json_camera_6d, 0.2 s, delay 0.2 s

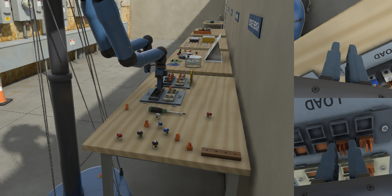R 84 -72 1662, 0 94 35, 26 -33 91, 20. L 2 -201 1902, -1 94 35, 82 -20 54, 14. Base. Camera 564, 0 -94 -34
{"right": {"position": [0.084, -0.072, 1.662], "rotation": [-0.966, -0.094, 0.241, 0.259, -0.334, 0.906], "gripper": 0.020}, "left": {"position": [0.002, -0.201, 1.902], "rotation": [-0.572, -0.291, 0.767, 0.820, -0.195, 0.537], "gripper": 0.014}, "base": [0.000, 0.000, 0.000]}

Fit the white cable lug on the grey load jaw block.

{"right": {"position": [0.084, -0.080, 1.658], "rotation": [-0.966, -0.097, 0.240, 0.259, -0.333, 0.907], "gripper": 0.020}, "left": {"position": [0.002, -0.200, 1.902], "rotation": [-0.572, -0.291, 0.767, 0.820, -0.195, 0.537], "gripper": 0.014}, "base": [0.000, 0.000, 0.000]}
